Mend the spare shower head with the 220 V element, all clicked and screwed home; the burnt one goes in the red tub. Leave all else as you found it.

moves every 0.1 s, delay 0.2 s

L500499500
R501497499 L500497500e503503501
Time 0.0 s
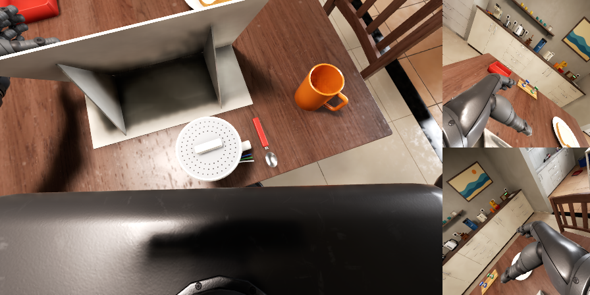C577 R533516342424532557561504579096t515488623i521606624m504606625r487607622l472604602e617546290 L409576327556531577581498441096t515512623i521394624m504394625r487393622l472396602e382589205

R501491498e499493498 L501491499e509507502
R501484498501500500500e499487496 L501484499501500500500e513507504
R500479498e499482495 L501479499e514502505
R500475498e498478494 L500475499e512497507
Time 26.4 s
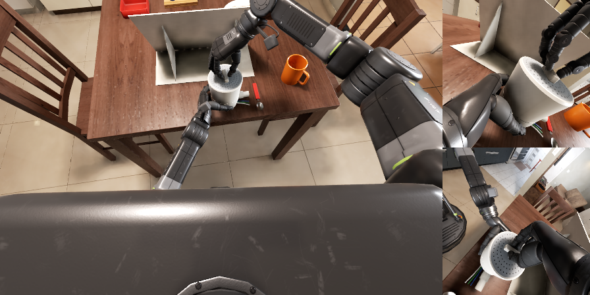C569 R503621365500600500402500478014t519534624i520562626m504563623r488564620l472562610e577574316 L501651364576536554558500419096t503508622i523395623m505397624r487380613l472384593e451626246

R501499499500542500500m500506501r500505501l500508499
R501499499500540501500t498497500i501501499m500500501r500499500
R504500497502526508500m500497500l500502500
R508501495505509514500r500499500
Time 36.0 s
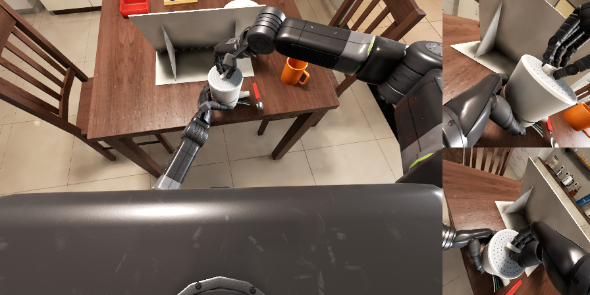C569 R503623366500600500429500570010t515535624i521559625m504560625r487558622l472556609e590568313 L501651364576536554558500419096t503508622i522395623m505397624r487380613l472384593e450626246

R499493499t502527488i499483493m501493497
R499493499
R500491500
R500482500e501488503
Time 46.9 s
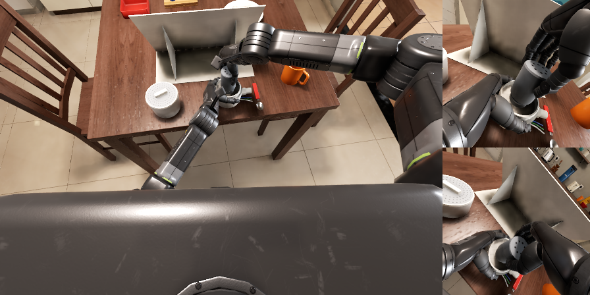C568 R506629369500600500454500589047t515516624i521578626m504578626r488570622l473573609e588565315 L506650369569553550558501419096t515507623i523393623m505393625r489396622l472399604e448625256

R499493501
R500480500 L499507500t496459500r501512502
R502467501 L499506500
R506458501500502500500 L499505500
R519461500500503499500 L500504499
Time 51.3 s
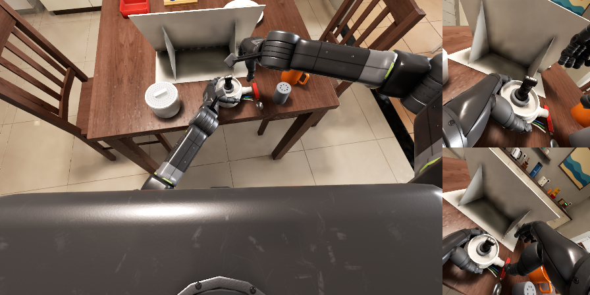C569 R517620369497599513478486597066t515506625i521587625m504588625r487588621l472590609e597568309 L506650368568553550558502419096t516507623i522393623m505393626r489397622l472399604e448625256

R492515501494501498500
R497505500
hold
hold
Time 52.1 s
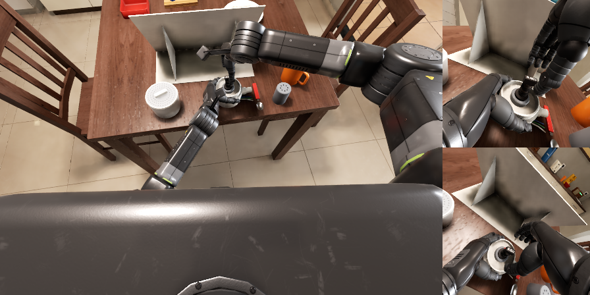C569 R506626369500600500480500598066t515506625i521587625m504588625r487588621l472590609e584570315 L506650368568553550558502419096t516507623i522393623m505393626r489397622l472399604e449625256

R499514500t500504500i500494500m500495500l500497500 Lt498465501r501510502
R499512500t500504500i500495500m500495500r500495500l500496500 Lt498466501i495525505m502519501
R499507500t500504500i500495500m500495500r500495500l500495500 Lt498466501r501510502
Rt500504500i500495500m500495500r500495500 Lt498467501i495525505
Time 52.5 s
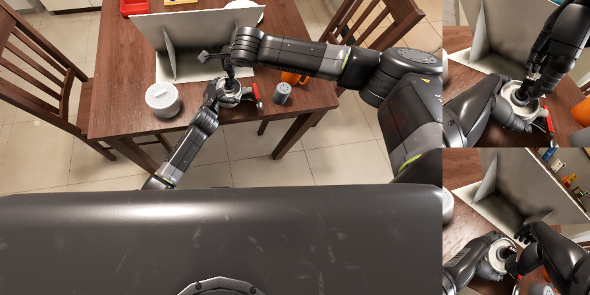C569 R506630369500600500480500598058t515510625i521581625m504583625r487583621l473585609e584572314 L506650368568553550558502419096t516509623i522392623m505393626r488397622l472399604e449625256

Rt500504500i500495500m500495500r500495500l500496500
Rt500504500i500496500m500495500r500495500l500496500
Rt500504500i500496500m500495500r500495500l500496500
Rt500504500i500496500m500495500r500495500l500496500 L500504500
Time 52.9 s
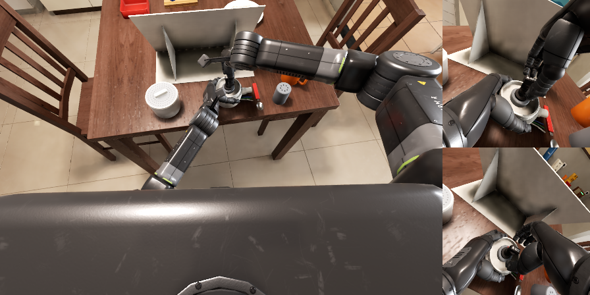C569 R506632369500600500480500598047t515514625i521575625m504577625r488577621l473580609e583573314 L506650368568553550558502419096t515508623i522393623m505393626r488397622l472399604e449625256

Rt500505500i500496500m500495500r500496500l500496500 Lt499468502
Rt500505500i500496500m500495500r500496500l500496500
Rt500505500i500496500m500495500r500496500l500496500
Rt500505500i500496500m500495500r500496500l500495500 Lt499468502m501519502r501509502
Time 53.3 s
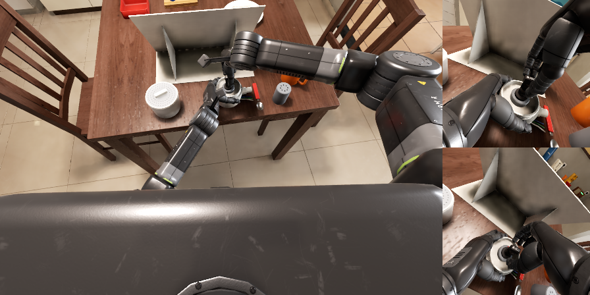C568 R506632369500600500480500598037t515519625i521570625m504571625r488571621l472575609e583573314 L506650369568553550558502419096t516509623i522392623m505393626r488397622l472399604e449625256

Rt500505500i500496500m500495500r500496500l500495500
Rt500505500i500496500m500495500r500496500l500495500
Rt500506500i500496500m500495500r500496500l500495500 L500505500
Rt500506500i500496500m500495500r500496500l500495500
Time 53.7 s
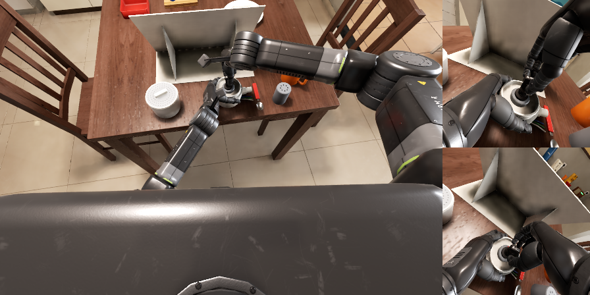C568 R506632369500600500480500598025t515525625i521565625m504565625r488566621l472569609e583573314 L506650369568553550558502419096t516510623i522392623m505393626r488396622l472399604e449625256

Rt499505500i500496500m500495500r500496500l500494500
Rt499505500i500496500m501500500r500496500l500494500
Rt500506500i500496500r500496500l500494500
Rt500501499i500495500r500496500l500494500
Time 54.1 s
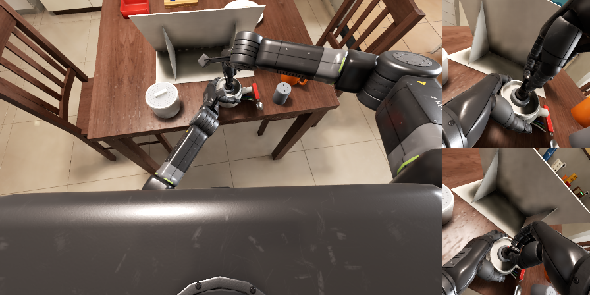C568 R506632369500600500480500598014t515531625i521561625m504560626r488561621l472563609e583573314 L506650369568553550558502419096t516510623i522392623m505393626r488396622l472399604e449625256

Rt500503499i500499500m500499500r500495500l500497500
Rt501509497i499496498m500497499
Rt501510497i499496498
Rt501510497i499495498m500497499 L499506500
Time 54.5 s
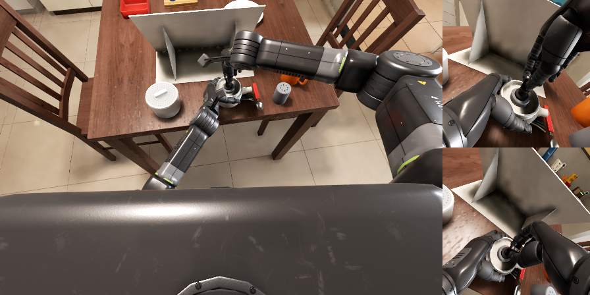C568 R506631369500600500480500598011t515533625i522559626m505561625r488556621l472556610e583573314 L506650369568553551558502419096t516510623i522392623m505393626r489396622l472399604e449625256

Rt501510497i500494498m500496499
Rt501511497
R500497501t501512496m500495498
R499494501t501513496i499493498
R499492501t501514495i499491497m500494497
R499491500t501514495
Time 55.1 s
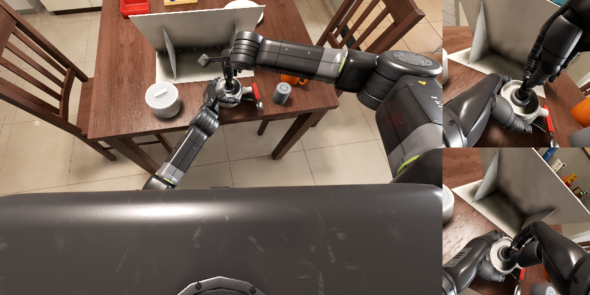C568 R506631369500600500480500598008t515536624i521559625m504560626r488554621l472556609e583573314 L506650369568553551558502419096t516510623i522392623m505393626r489396622l472399604e449625256

Rt501515494i500490496m500493497
R500498501t501517494
Ri499489496
Rt502519493m501492497
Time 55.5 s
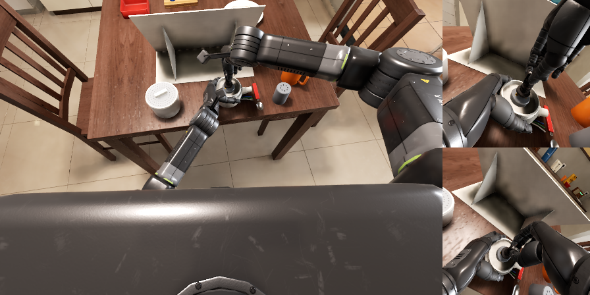C568 R506629369500600500480500598008t515537624i521559625m504560626r488554621l472556609e584572315 L506650369568553551558502419096t517510623i522392623m505393626r489396622l472399604e449625256

R500498501 L500505500t498476503i497518505m501514502r501507501l501501501
R500489500i500488496m501492496 L500502500t499492502i498506502m500505501r500502501l500499500e495500504
R499478500t501516494i500489496m500492496e503487504 L500500500t500501500i499500500m500499500r500499500
R499467500501497500500t501514496i500490497e506481504 L500499500i499500499m500499499r500499500l499497498
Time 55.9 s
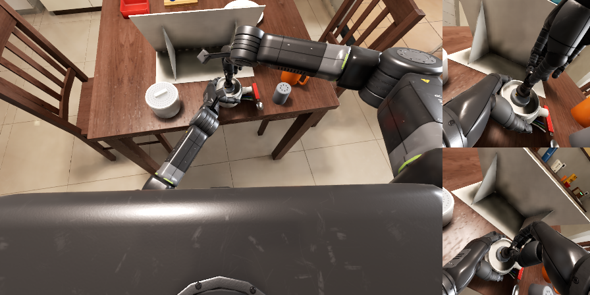C568 R506628370500600500480500598007t515537624i521559625m504560626r488554621l472556609e584572315 L506650369568553551558502419096t517510623i522391623m505393626r489396622l472399604e449625256

R502460499502495499500t501512496i499492497m500493497e509478503 Lt500500501i499499499m500498499r500498499l499496498
R507454497502492499500t501512496e514476500 Lt501500500i499499499m500498498r500498499l500496498
R512450496502490499500t501511496i499493497m501494497e519475497 L498499498t501503499i499495497m500495497r500494497l501496497
R520452494503490499500t501512496e526475492 L489496494t500510494i499490492m500490492r500491494l500489491
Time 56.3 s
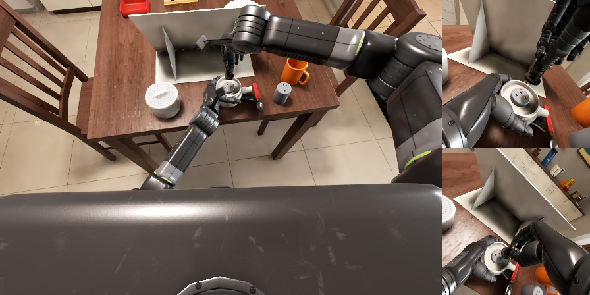C569 R506616369500600501477499597008t515537624i521558625m504560626r488554621l472556609e586565316 L506650368569553550558501419096t516514622i523390622m505391625r489394622l472398604e448625256

R526456492503490499500 L480493488t498510493i499489491m499492493r499491494
R532461491502490499500t501511496i500493498 L474487483t498507495i499495496m499497497r499495497l500492494
R536465490502490499500t501513496 L472480481t501500500i500501502m499502502l500499499e467500486
R540468489502490499500t501514495i499492497m500493497 L469473480t501497502i500505505m500503503l500502502e459497490
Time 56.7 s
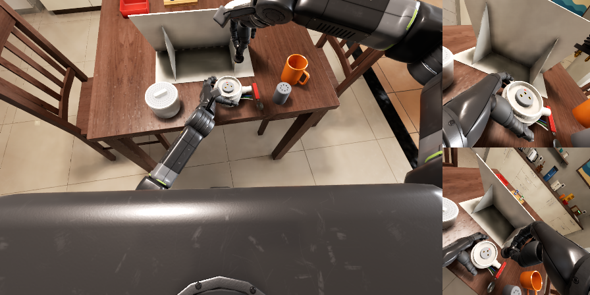C569 R514596367501600506463495593008t515536624i521558625m504560625r488554621l472556609e596554312 L502649366569553549558500419096t516523618i522380615m505382618r488386617l472388596e443625254

R542469489502491499500t501512496i499493497 L467467481t502497502i500506505l500502502e459495490
R542470489502491500500t501513495i499492497 L464466485501495499500e472496486
R542470489502491500500t501514495 L462466490503490498500t501499500
R542470490502491499500 L461467495504487498500
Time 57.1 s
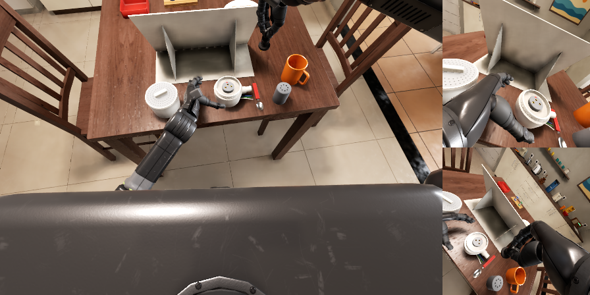C569 R531582363502600509450493586008t515537624i521559625m504560626r488554621l472556609e612548302 L489638358569553550559500419096t517523618i521383618m504384620r488384616l472387596e428625249

R541471490502491499500 L459467500504485497500t499500500
R537474491502492499500t501511496i500493498 L459467502504485497500t497500500e502501492
R530479493502493499500t500509497i500494498m500494497 L459469502504485497500e502501496
R517486496 L458469502504484497500e504501498
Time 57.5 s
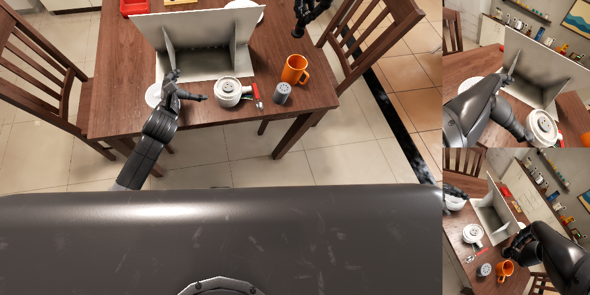C569 R547571360501599513440490579008t515537624i521559625m504560626r488554621l472556609e623545288 L475626356562549561570501428096t518521618i521385619m504384620r488384616l472387596e425624242

L459469502504484497500e507501501
L459468502504484497500e505501505
L460469503504484497500e500500510
L464472503504486497500e499499512
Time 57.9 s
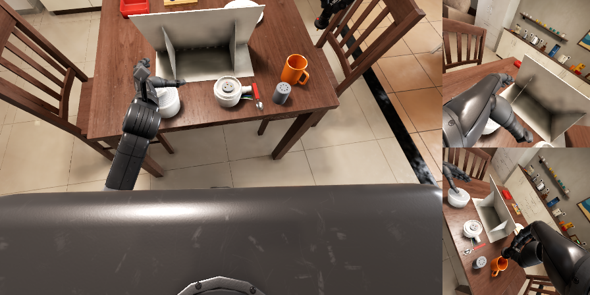C568 R558564357500599515434489574008t515536624i521559625m503560625r488554621l472556609e627543282 L455610357546542578585502448096t515521618i521385619m504384620r488384616l472387596e425625241

L470476502503489498500
L482486500502493499500
L493495500
hold
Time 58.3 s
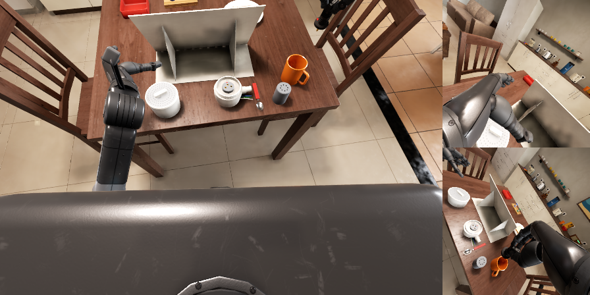C569 R558564357500599515434489574008t515536624i521559625m503560625r488554621l472556609e627543282 L439598358531536588594500466096t515521618i521385619m504384620r488384616l472387596e425624245

hold
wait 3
R499498499 L499501500
hold
hold
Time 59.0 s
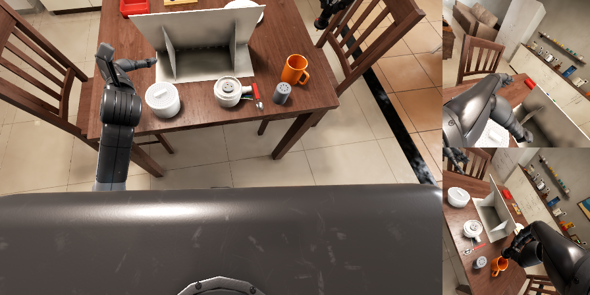C569 R558564357500599515434489574008t515536624i521559625m503560625r488554621l472556609e627543282 L438597358529536589595500469096t515521618i521385619m504384620r488384616l472387596e426625246

hold
B501500502
B505498508
B510497518
B515495527
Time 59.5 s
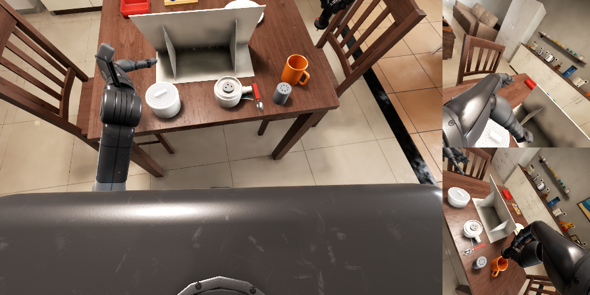C568 R558564357500599515434489574008t515536624i521559625m503560625r488554621l472556609e627543282 L437597359529536589595500469096t515521618i521385619m504384620r488384616l472387596e426625246

B521494536
R499501503 B526492544
B530491552
B534490560
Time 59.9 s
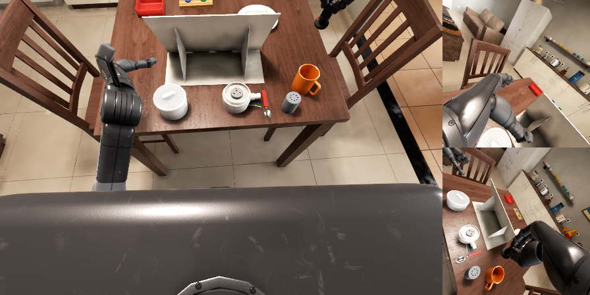C568 R558564358500599515434489574008t515536624i521559625m503560625r488554621l472556609e627543279 L437597359529536589595501469096t515521618i521385619m504384620r488384616l472387596e426625246

B538490566
B541489572
B544489576
B546488580
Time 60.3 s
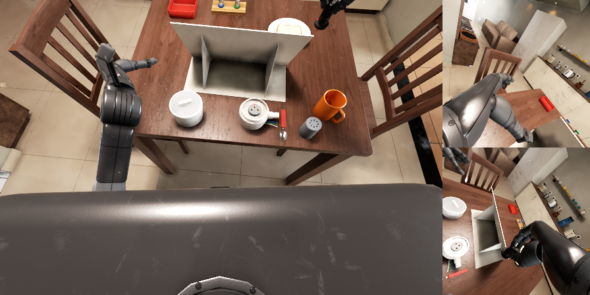C568 R558564357500599515434489574008t515536624i521559625m503560625r488554621l472556609e627543277 L437597359529535589595501469096t515521618i521385619m504384620r488384616l472387596e425625246

B547488581
B548488583
B548488583
B547488581
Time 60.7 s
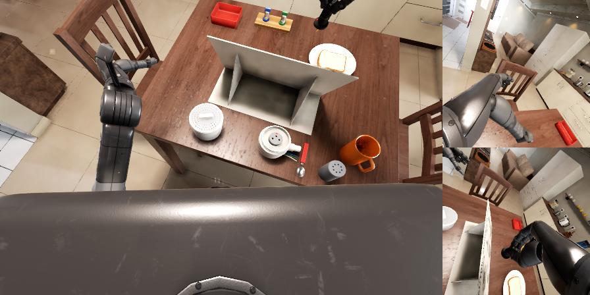C568 R557564357500599515434489574008t515536624i521559625m503560625r488554621l472556609e627543276 L437597358529536589595501469096t515521618i521385619m504384620r488384616l472387596e425625246

B546488579
B543489575
B541489572
B538490566
